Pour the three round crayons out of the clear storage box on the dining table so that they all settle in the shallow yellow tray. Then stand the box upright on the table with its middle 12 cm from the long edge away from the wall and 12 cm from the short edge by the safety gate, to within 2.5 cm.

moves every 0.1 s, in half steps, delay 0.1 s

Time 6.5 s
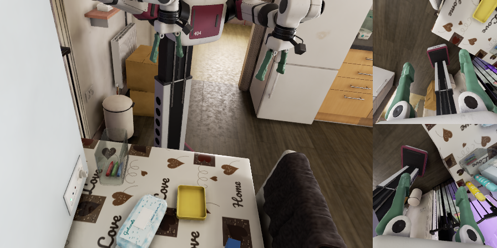C537 R491588462500600500420500439100e431533463 L580586441500600500420500439100e585550498

hold
R502508500500506500500
R504520499502514498500
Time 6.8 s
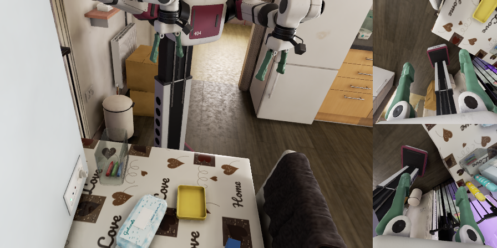C537 R491588462500600500420500440100e431533463 L580586441500600500420500439100e585550498

R508542499505528495500
R510568498507544491500
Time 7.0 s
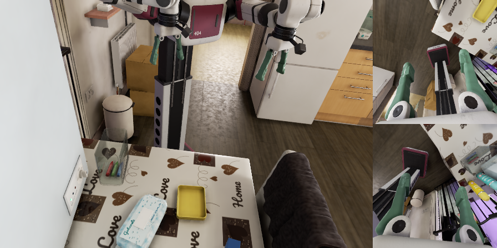C537 R491591462501600501416502446100e431533463 L580586441500600500420500439100e585550498

R508586499508556488500e495528495
R508596501509564484500e498514500
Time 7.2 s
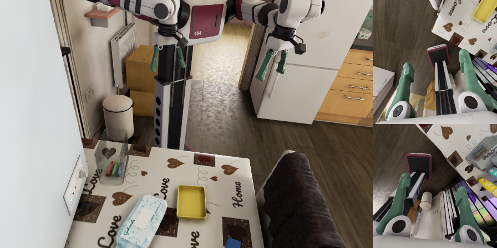C537 R492600461505600503407506463100e431535462 L580586441500600500420500439100e585550498

R506596501509566482500e494510503
R504592499506562479500e489522504
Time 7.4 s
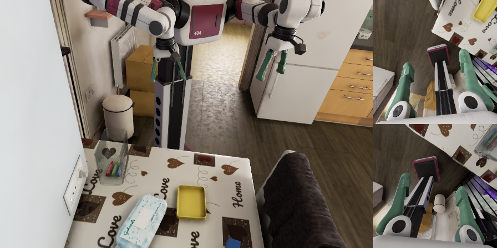C537 R493611461512599505402513487100e430537462 L580586441500600500420500439100e585550498

R500586498506560477500e485526507
R496580499505560473500e491512508
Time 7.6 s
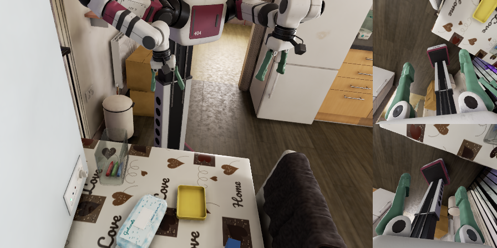C537 R493618461519598504402519505100e429539462 L580586441500600500420500439100e585550498

R493572497504560467500e468542524
R489566498504560463500e447566546
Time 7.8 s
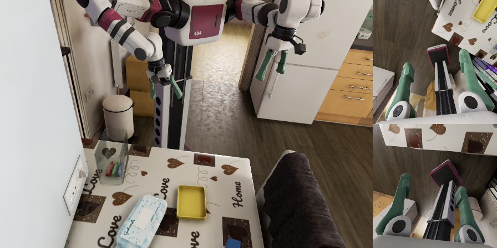C537 R492629461532595500411530533100e427541463 L580586441500600500420500440100e585550498

R485560496503562461500e439578567
R477552498501562459500
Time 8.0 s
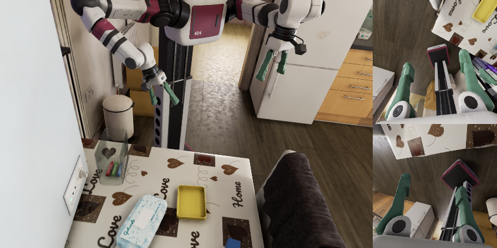C537 R491637461545589492426542553100e421549468 L580587441500600500420500439100e585550498

R473542497499562458500
R469534497497562458500
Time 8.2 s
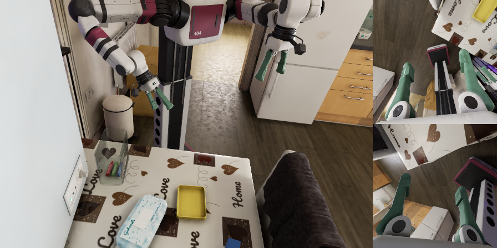C537 R488642460556581480449552568100e415557478 L580586441500600500420500440100e585550498

R465528496493562461500
R459524495491562461500
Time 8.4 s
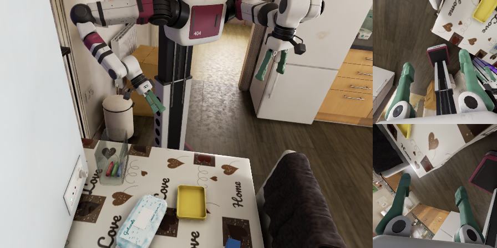C537 R485645460561571464475560576100e409565491 L580586441500600500420500440100e585550498

R455520496491562461500
R451518496493562459500
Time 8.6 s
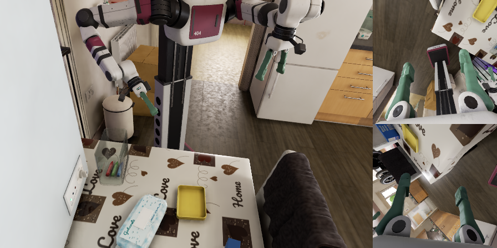C537 R480648459561560448503564577100e408572505 L580586441500600500420500439100e585550498

R448518495491562457500
R450518490490560455500
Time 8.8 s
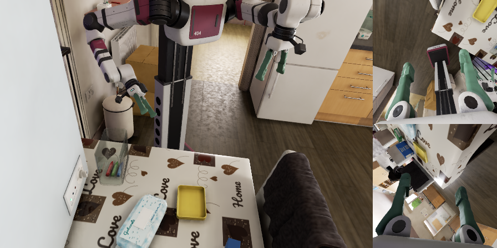C537 R474650459555549432531563571100e409579519 L580586441500600500420500439100e585550498

R449520488492558455500
R446524483491556451500
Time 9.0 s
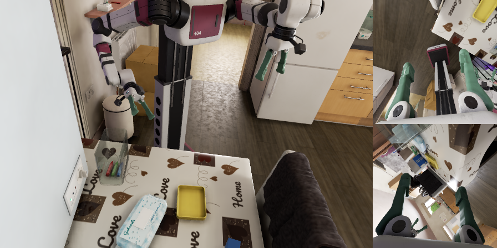C537 R470651458548540422551560562100e414586530 L580586441500600500420500439100e585550498

R446526479489552447500
R445528473487548445500
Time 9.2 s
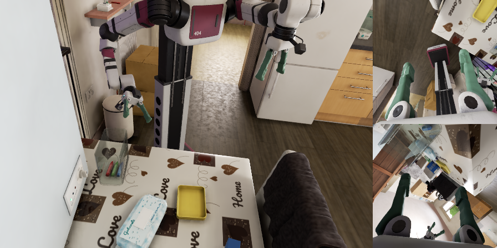C537 R464654456537529412573550547100e419592536 L580586441500600500420500439100e585550498

R442528467486546444500
R446522467485538450500
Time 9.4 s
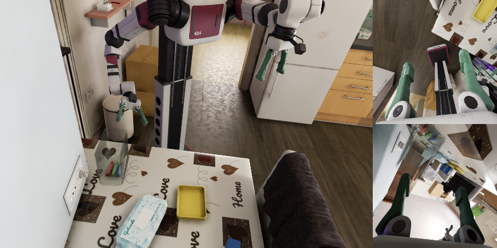C537 R458657454525518405589535530100e425600537 L580586441500600500420500439100e585550498

R454518469485530458500
R468512477489522469500
